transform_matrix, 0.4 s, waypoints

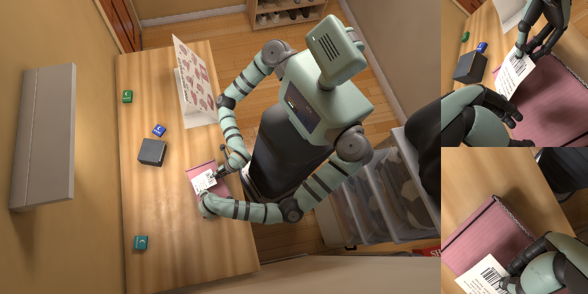R 467 -1 142, 91 -10 -41, -41 4 -91, 0, tips 13 33 104, 18 41 105, 4 42 105. L 536 91 143, -2 24 -97, -10 97 24, 26, tips 13 -20 104, 18 -59 105, 3 -59 105. Base. Camera 575 314 1300, -17 -34 -93, -87 49 -2
right matrix: -0.112 -0.406 0.907 0.467 -0.994 0.043 -0.104 -0.001 0.003 -0.913 -0.408 0.142; gripper: 0.000; thumb: 0.013 0.033 0.104; index: 0.018 0.041 0.105; middle: 0.004 0.042 0.105
left matrix: -0.995 -0.096 -0.023 0.536 -0.099 0.966 0.238 0.091 -0.001 0.239 -0.971 0.143; gripper: 0.026; thumb: 0.013 -0.020 0.104; index: 0.018 -0.059 0.105; middle: 0.003 -0.059 0.105
base: 0.000 0.000 0.000

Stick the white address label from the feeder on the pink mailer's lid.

right matrix: -0.114 -0.463 0.879 0.462 -0.994 0.053 -0.100 -0.002 0.000 -0.885 -0.466 0.106; thumb: 0.014 0.043 0.100; index: 0.017 0.036 0.103; middle: 0.003 0.039 0.104
left matrix: -0.995 -0.096 -0.023 0.538 -0.099 0.966 0.240 0.033 -0.001 0.241 -0.971 0.135; gripper: 0.027; index: 0.018 -0.058 0.105
